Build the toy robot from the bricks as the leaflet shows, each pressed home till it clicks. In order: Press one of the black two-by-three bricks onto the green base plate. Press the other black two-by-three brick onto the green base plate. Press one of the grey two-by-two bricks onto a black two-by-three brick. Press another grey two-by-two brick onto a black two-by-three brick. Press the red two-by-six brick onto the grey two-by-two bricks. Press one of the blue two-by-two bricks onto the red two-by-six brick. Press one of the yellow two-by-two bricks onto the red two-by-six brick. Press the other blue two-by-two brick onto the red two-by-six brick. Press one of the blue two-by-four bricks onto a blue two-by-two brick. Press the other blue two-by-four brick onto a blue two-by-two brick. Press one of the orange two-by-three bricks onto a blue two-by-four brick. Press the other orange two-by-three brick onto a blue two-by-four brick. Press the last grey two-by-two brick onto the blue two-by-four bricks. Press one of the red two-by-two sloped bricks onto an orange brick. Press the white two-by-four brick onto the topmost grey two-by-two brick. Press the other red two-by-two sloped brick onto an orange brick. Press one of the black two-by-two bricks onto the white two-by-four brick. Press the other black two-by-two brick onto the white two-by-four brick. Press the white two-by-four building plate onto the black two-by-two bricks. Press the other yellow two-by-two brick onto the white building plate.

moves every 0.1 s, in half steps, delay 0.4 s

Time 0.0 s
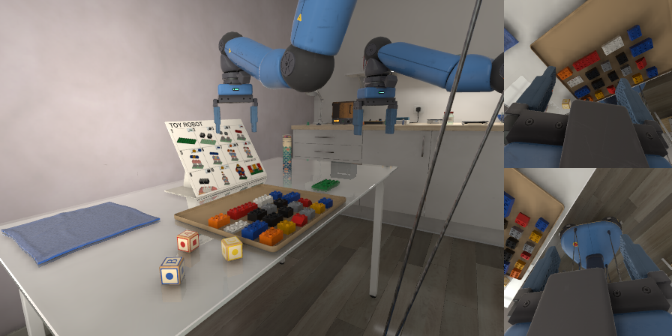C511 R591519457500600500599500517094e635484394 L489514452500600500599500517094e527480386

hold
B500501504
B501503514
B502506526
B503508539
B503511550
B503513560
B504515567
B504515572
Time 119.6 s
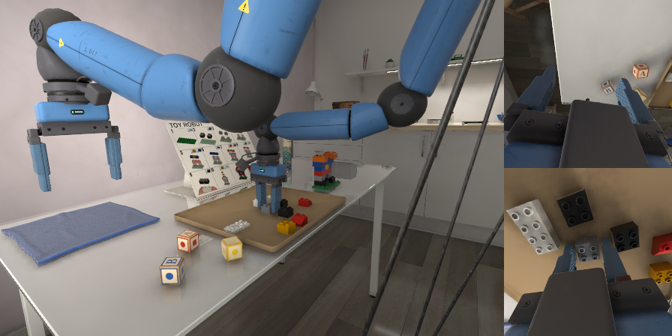C511 R511569439500600500571500430041e582499404 L428529365500600500572500570094e496495332

hold
hold
R498480499
R501460503
R515444519500498500500
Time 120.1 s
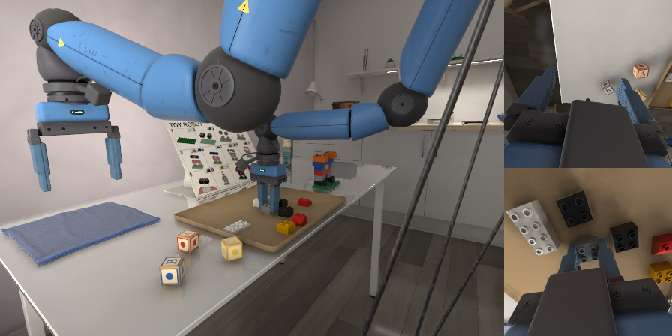C511 R511569439500600500571500430030e582499404 L428529365500600500572500570094e496495332

R531438540
R545446561500498500500
R557458574
R560464580498498499500
R560466580501496498500
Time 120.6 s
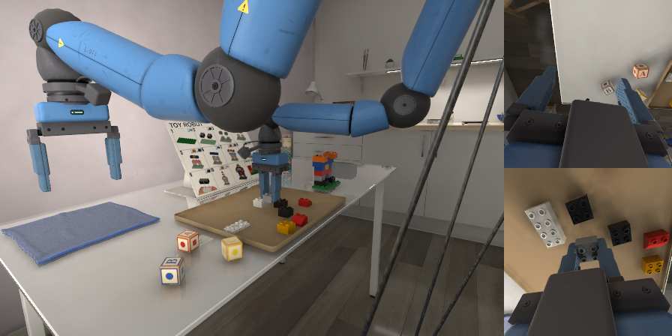C511 R514558443500600500572500431030e584500404 L428529365500600500572500570094e496495332

R560466580
R560466577501498498500
R559464579500496500500
R560464580
R560466580501498498500
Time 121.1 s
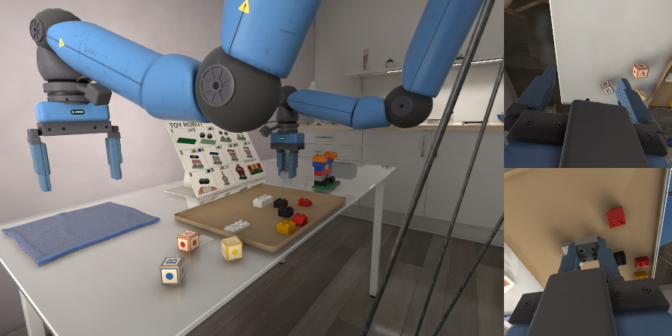C511 R529549462500600500574500433030e588500408 L428529365500600500572500570094e496495332

R560466580501496498500
R560470580
R560474580501498498500
R562480581501498498500
R563488583500496500500
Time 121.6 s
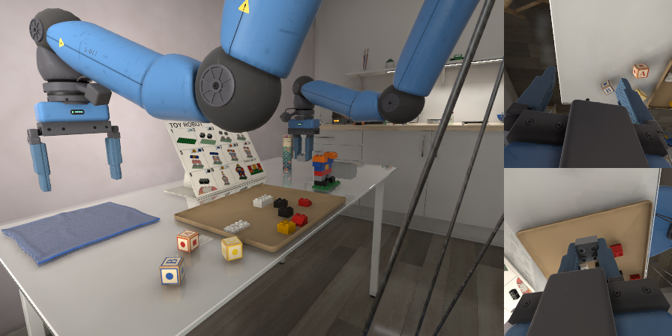C511 R545539484500600500576500435030e589498417 L428529365500600500572500570094e496495332

R560498580
R553506572
R541514552
R524518532503498499500
R511512514
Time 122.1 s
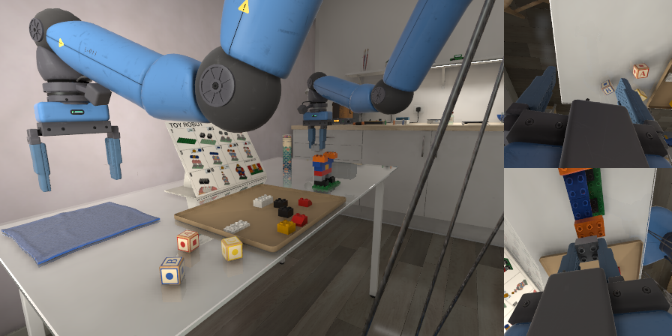C511 R564534508500600499578500437030e591491435 L428529365500600500572500570094e496495332

hold
hold
hold
hold
R498512499
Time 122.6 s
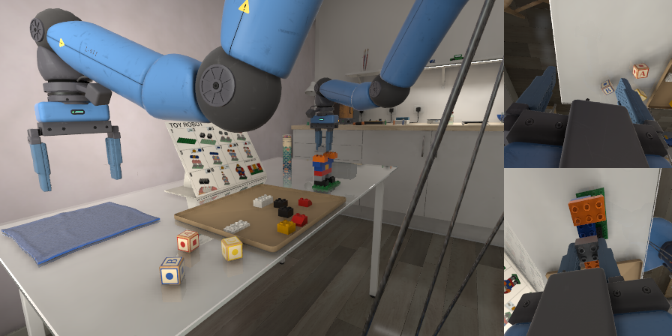C511 R570537516500600500578500438030e593488440 L428529365500600500572500570094e496495332

R499524497
R499526497
R500522500
R500518500
R500514500
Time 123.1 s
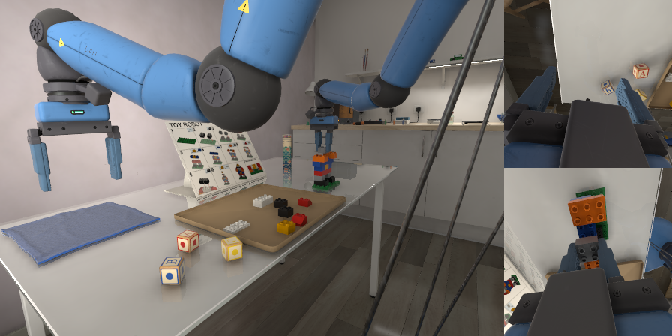C511 R570540516500600500578500438030e593488440 L428529365500600500572500570094e496495332

R500512500
R501514498
R501518498
R501520498
R501508498
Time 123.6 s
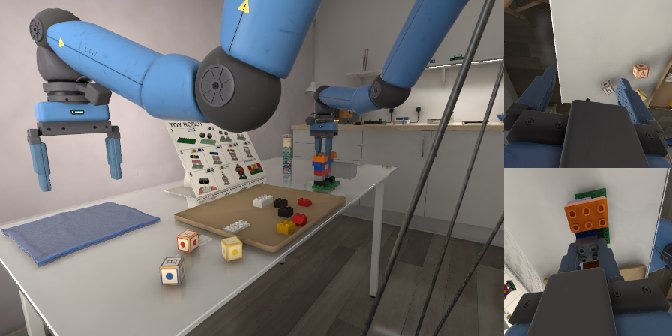C511 R570544516500600500578500438030e593488440 L428529365500600500572500570094e496495332

R501502498
R501500498
hold
hold
R500500500500500500511
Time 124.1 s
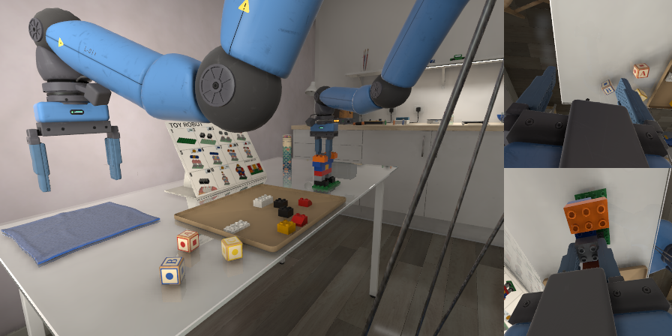C511 R570545516500600501578500438030e593488439 L428529365500600500572500570094e496495332

R500500500
hold
hold
hold
hold
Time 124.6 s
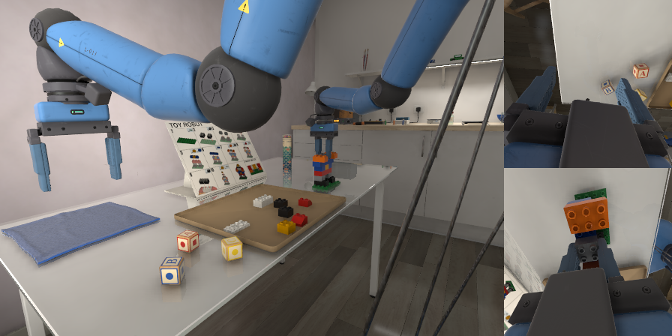C511 R570545516500600501578500438030e593488439 L428529365500600500572500570094e496495332

R500496500
R500480500
R496464494
R487460469
R473466442
R464478421498498499500
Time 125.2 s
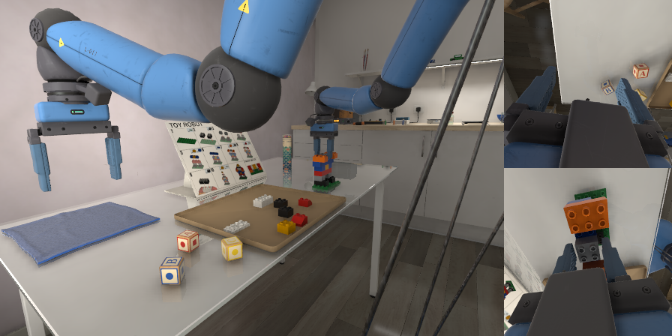C511 R570544516500600501578500438041e593488439 L428529365500600500572500570094e496495332

R458492409
R457506407
R457518409499498502500
R460530410
R461538413498498499500
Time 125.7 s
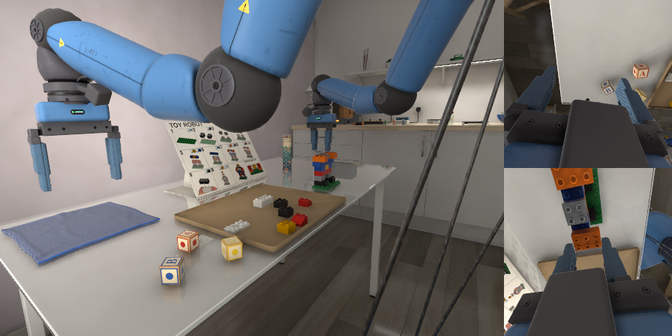C511 R563536503500600501579500438041e592493431 L428529365500600500572500570094e496495332

R462542416498498499500
R461544418
R461544418499498502500
R462546420
R465548427499498502500
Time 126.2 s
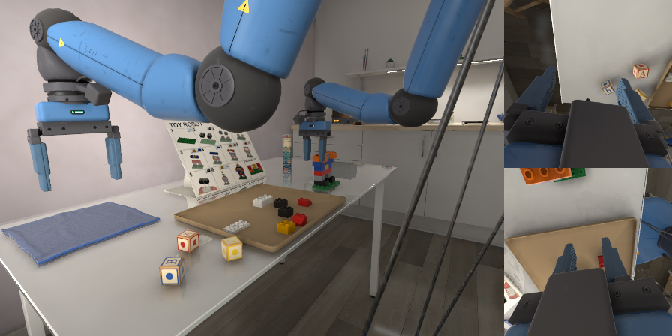C511 R551544476501600500580500440041e594500411 L428529365500600500572500570094e496495332

R472550436
R481546457
R489536477
R496520491
R499506497
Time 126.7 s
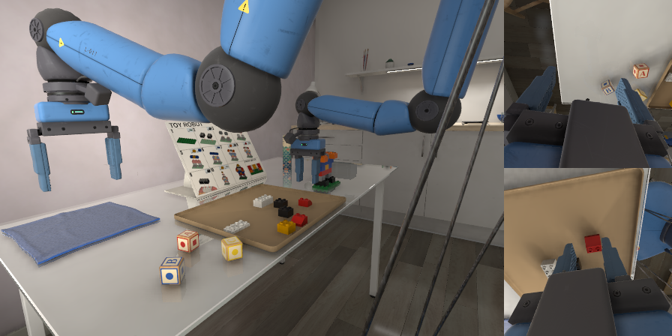C511 R542556457500600500581500441041e598503401 L428529365500600500572500570094e496495332

hold
hold
hold
R500514500
R500530500500498500500
R500532500
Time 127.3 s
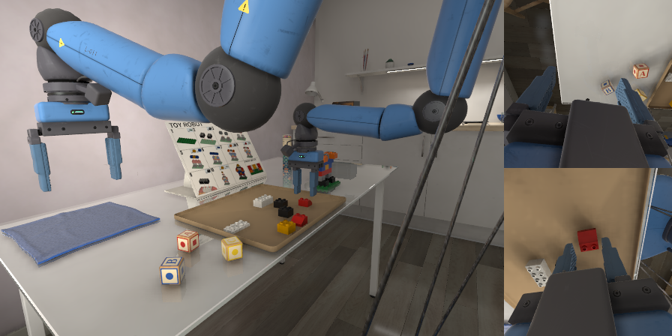C511 R540562452500600500581500441041e599503399 L428529365500600500572500570094e496495332

R500526500
R501514498
R500504500
hold
hold
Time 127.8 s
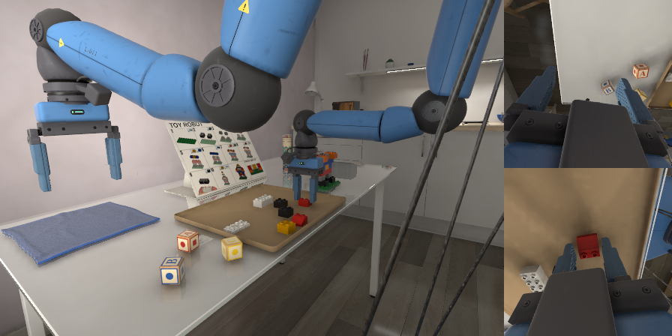C511 R540569452500600500581500442041e599503399 L428529365500600500572500570094e496495332

R501500498500500500460
hold
hold
R502498501
hold
R500500500
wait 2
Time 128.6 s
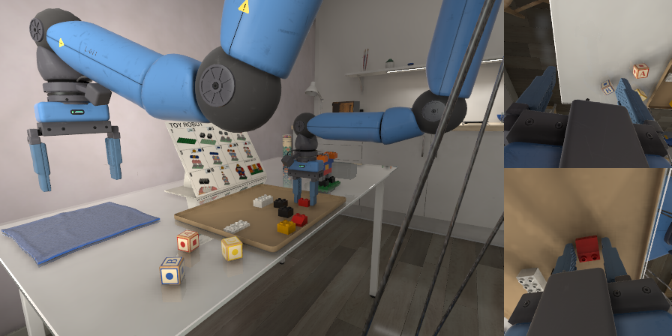C511 R540569452500600500581500442033e599503399 L428529365500600500572500570094e496495332

hold
R500480500
R503458504
R511440519
R519432539
R528434559500502500500
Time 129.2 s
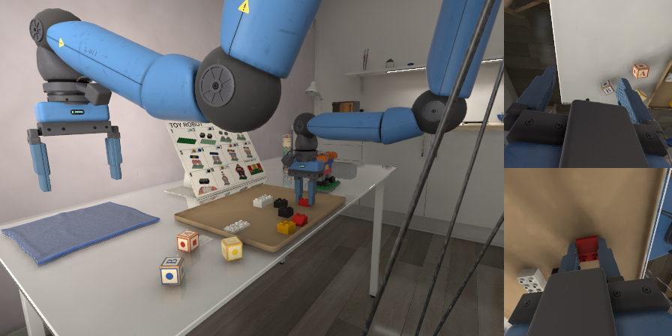C511 R540569452500600500581500442030e599503399 L428529365500600500572500570094e496495332

R537442573
R540448581501502498500
R542448582
R542448582501502498500
R542450582
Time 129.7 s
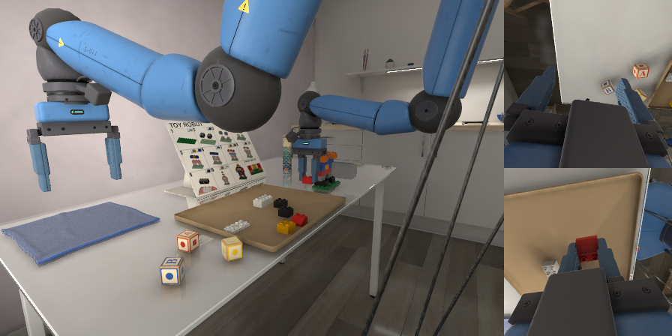C511 R545552462499600500581501441030e598503401 L428529365500600500572500570094e496495332

R543456582500502500500
R544462585
R545470588501502498500
R546478591501502498500
R546486591500502500500
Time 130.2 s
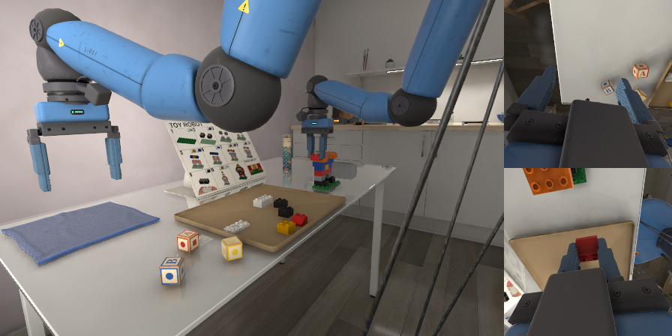C511 R556539484500600500580500440030e594499415 L428529365500600500572500570094e496495332

R546490591500502500500
R545494588
R543496580
R530506560
R518516536
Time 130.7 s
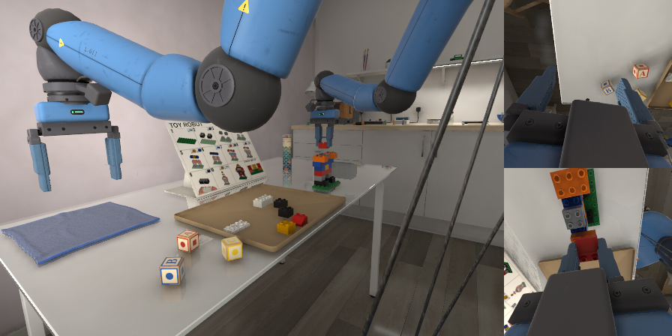C511 R570532512500600499579500438030e594490437 L428529365500600500572500570094e496495332

R508512515
hold
hold
R498500499500502500500
hold
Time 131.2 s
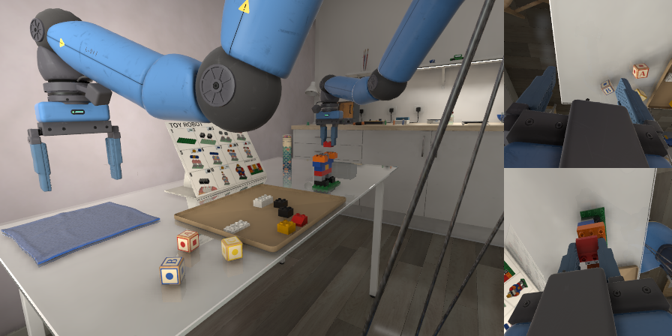C511 R578534526500600499579500438030e595482448 L428529365500600500572500570094e496495332

R500500500
hold
hold
R501510498
R501520498
R501520498
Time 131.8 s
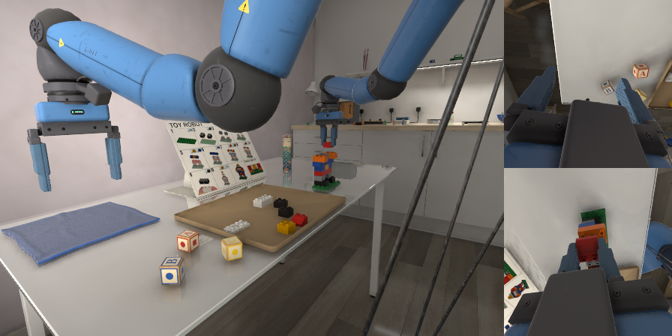C511 R577534526500600500578500437030e595482448 L428529365500600500572500570094e496495332

R500516500
R500514500
R500512500
R501512498
R501518498
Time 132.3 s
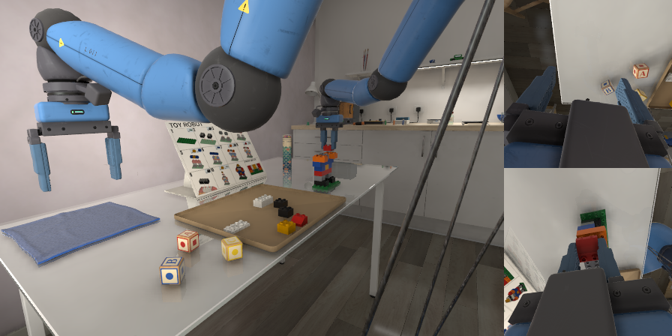C511 R578538525500600499578500437030e595483448 L428529365500600500572500570094e496495332

R501522498
R501524498
R501518498
R501512498
R501510498
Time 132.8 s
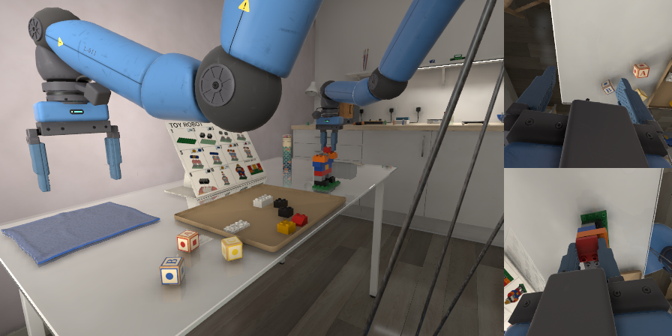C511 R578539526500600500578500437030e595482448 L428529364500600500572500570094e496495332

hold
hold
R501500498
R499492497
hold
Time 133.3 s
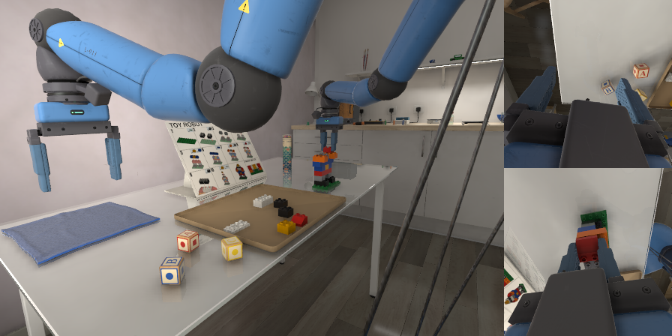C511 R578539526500600500578500437030e595482448 L428529365500600500572500570094e496495332

hold
R500504500
R500512500
R500514500
R500516500
R501522498
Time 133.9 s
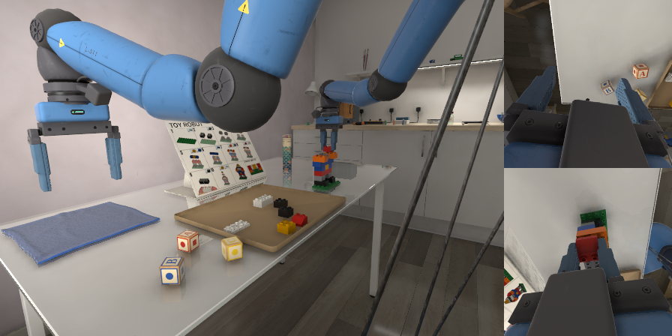C511 R577538525500600499578500437030e595483448 L428529365500600500572500570094e496495332

R501520498
R501512498
R501504498
R501502498
hold
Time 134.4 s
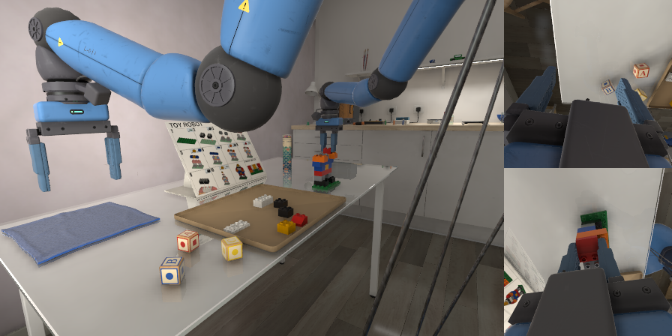C511 R577540525500600500578500437030e595482448 L428529365500600500572500570094e496495332

hold
R501502498500500500511
hold
hold
hold
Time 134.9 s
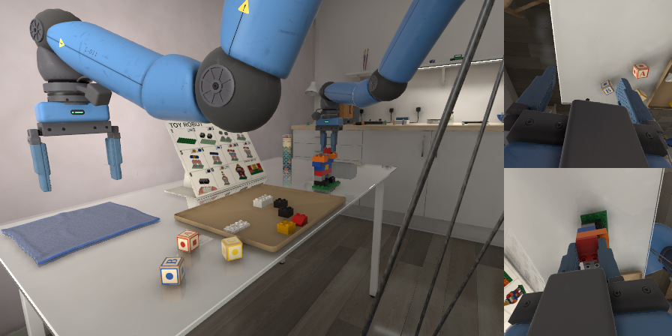C511 R577540525500600500578500437030e595483447 L428529365500600500572500570094e496495332

hold
hold
R500494500
R498478499
R494462495
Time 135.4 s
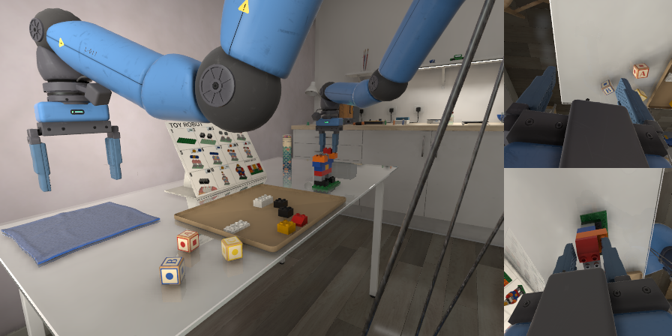C511 R577540525500600500578500437041e595483447 L428529365500600500572500570094e496495332

R473460473
R449468450
R432480434500498500500
R427490427
R426498425
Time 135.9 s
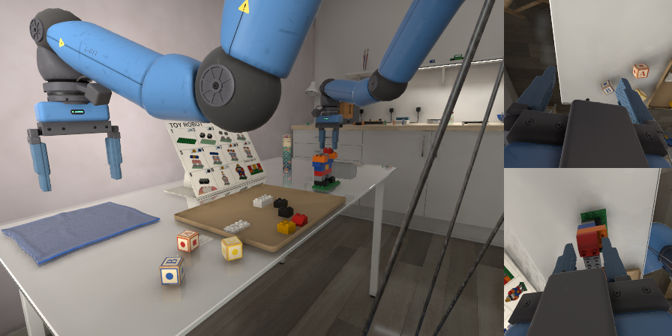C511 R576535524500600500578500437041e594484446 L428529365500600500572500570094e496495332

R425502426
R427512427
R427522427498498499500
R428530430
R430536431499498502500
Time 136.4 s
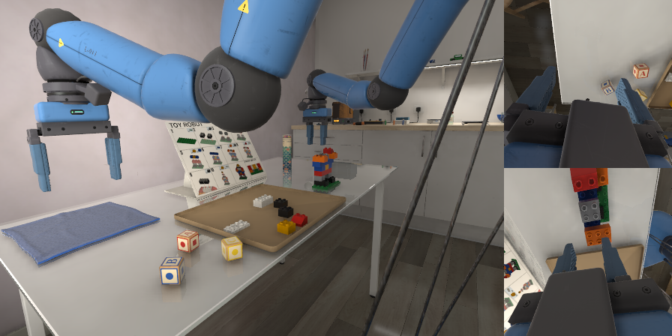C511 R559531508500600501578500438041e589490435 L428529365500600500572500570094e496495332

R432540430
R433542433
R433542433
R431542432500498500500
R431542434
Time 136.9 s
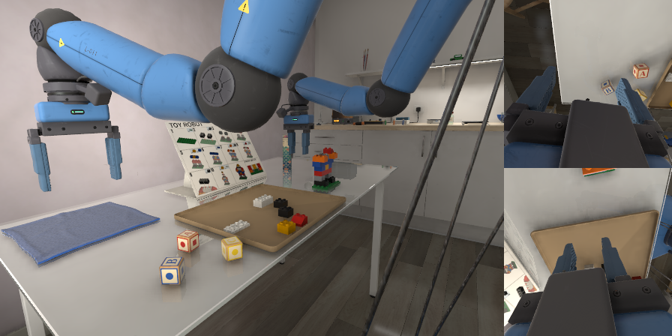C511 R537539486500600500579500439041e584495422 L428529365500600500572500570094e496495332

R432542434
R438544437
R445546445
R463544463
R481536479
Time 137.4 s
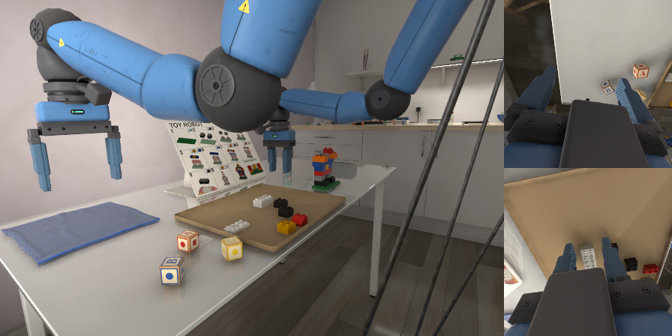C511 R520550469501600500580500440041e579495416 L428529365500600500572500570094e496495332

R493520492
hold
hold
hold
R500500500
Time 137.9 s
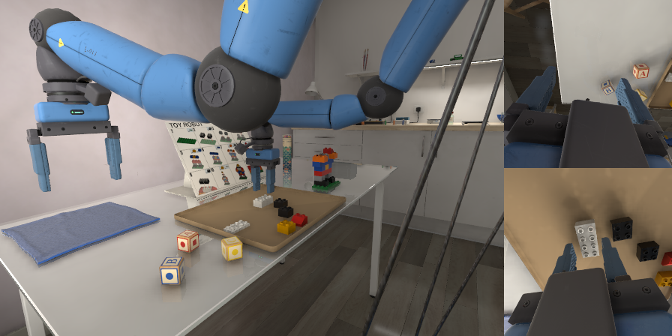C511 R508562457501600500580499440041e574494413 L428529365500600500572500570094e496495332

hold
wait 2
R502514501
R502530501500502500500
R503532499
R501526498
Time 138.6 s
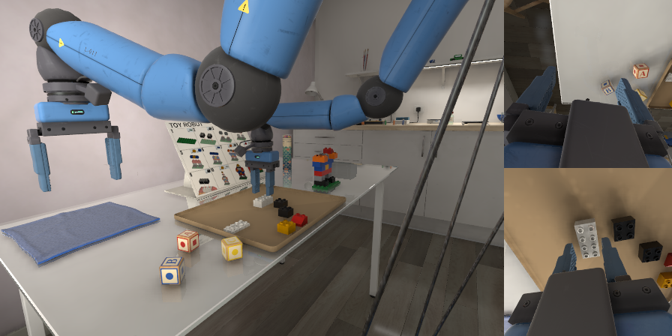C511 R508562457500600500580500440041e574494413 L428529365500600500572500570094e496495332

R500514500
R500504500
hold
hold
R501500498500500500460
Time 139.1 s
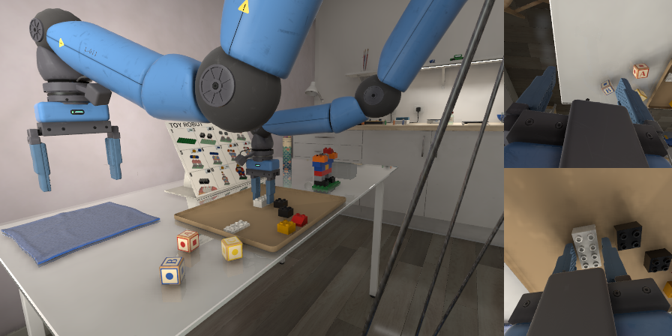C511 R508569457500600500579500439041e573493414 L428529365500600500572500570094e496495332

hold
hold
hold
hold
hold
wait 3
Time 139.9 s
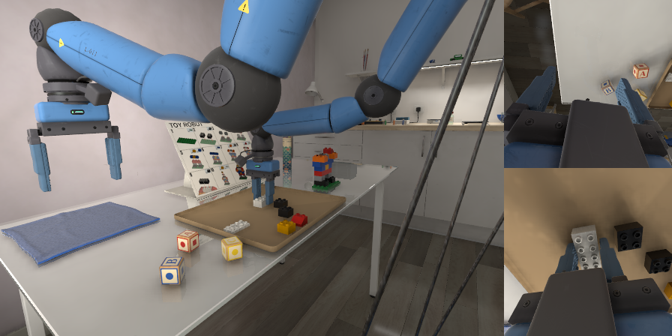C511 R508569457500600500579500439031e573494414 L428529365500600500572500570094e496495332

hold
R500478500
R503456504
R518440518
R535432533
R553438549
R566446560
R569450566
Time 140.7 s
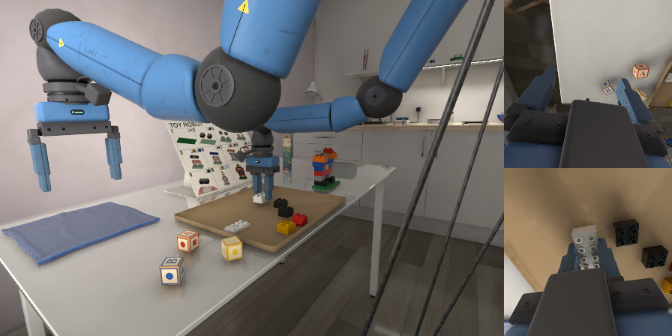C511 R508563457500600500579500439030e575495413 L428529365500600500572500570094e496495332

R571452567500502500500
R569452566
R569452566
R569450566
R569452566
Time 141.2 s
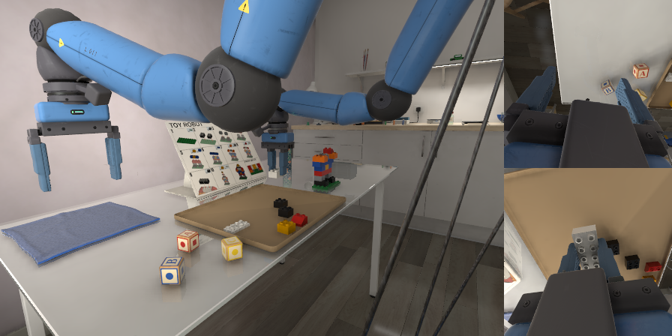C511 R524547472499600500579500439030e582496417 L428529365500600500572500570094e496495332

R570458569501502498500
R572464570
R576474572
R576486572
R574496571
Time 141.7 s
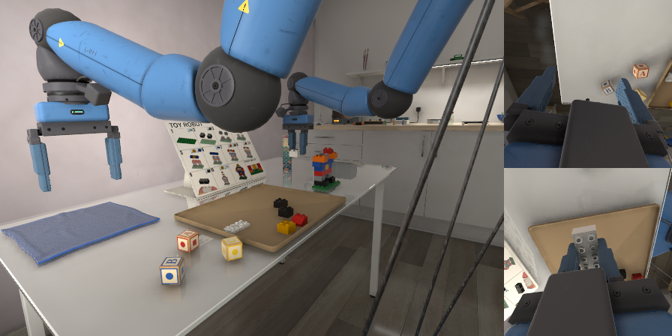C511 R542535489499600500579501439030e585494424 L428529365500600500572500570094e496495332

R568504566
R550514548
R531520527
R514512512
hold
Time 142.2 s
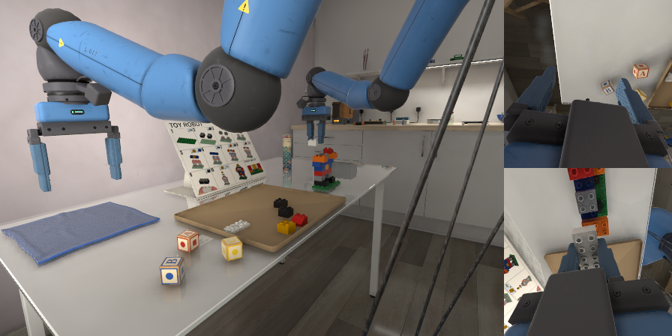C511 R564530510500600500578500438030e591488438 L428529365500600500572500570094e496495332

hold
R500500500
hold
R500500500
hold
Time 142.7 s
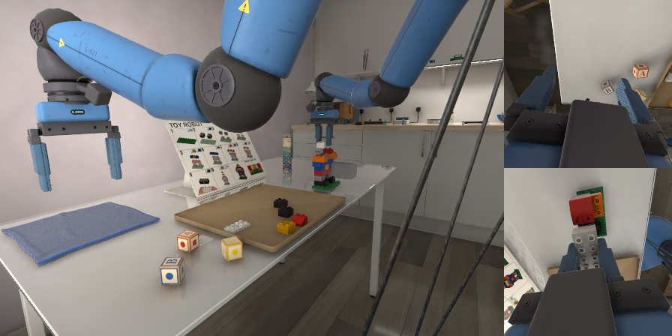C511 R570533516500600500578500438030e593488440 L428529365500600500572500570094e496495332

hold
R498512499
R500524500
R503526499
R504522502
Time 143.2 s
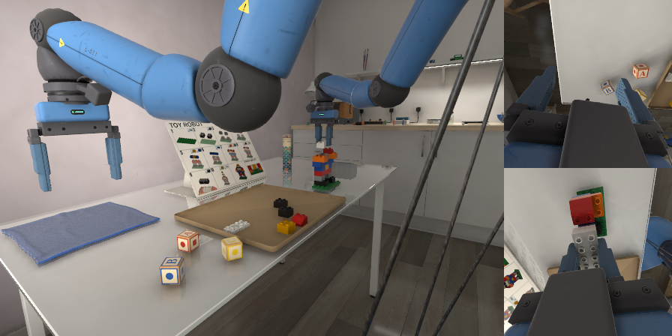C511 R570533516500600500578500438030e593488440 L428529365500600500572500570094e496495332

R502518501
R500514500
R500512500
R500516500
R501520498
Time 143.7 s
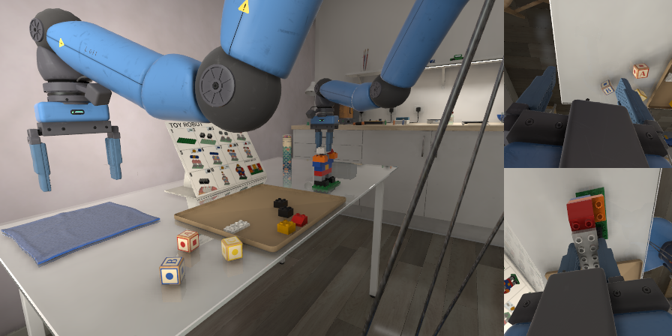C511 R570539516500600500578500438030e593488440 L428529365500600500572500570094e496495332

R499520497
R499510497
R501504498
R501502498
hold
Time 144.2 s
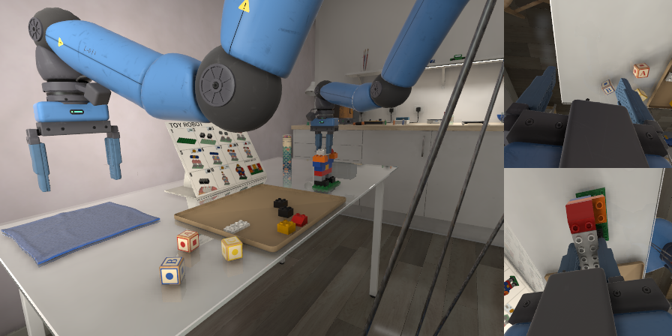C511 R570540516500600501578501438030e593488440 L428529365500600500572500570094e496495332

hold
R498502499498502499511
hold
hold
R501502498
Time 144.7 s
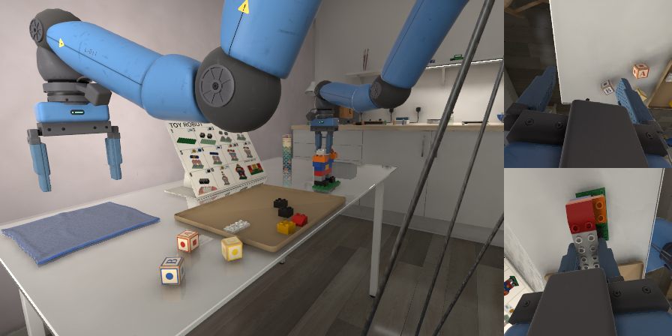C511 R570540516500600501578501438030e593488439 L428529365500600500572500570094e496495332

hold
hold
R500496500
R500480500
R496462494
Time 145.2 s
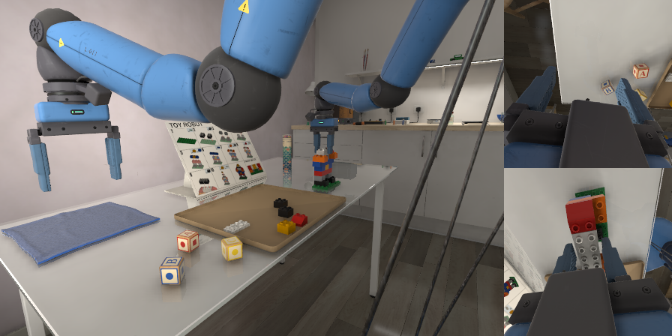C511 R570540516500600500578500437041e593488440 L428529365500600500572500570094e496495332

R486458466
R474466435
R466478416
R463492405
R462504402
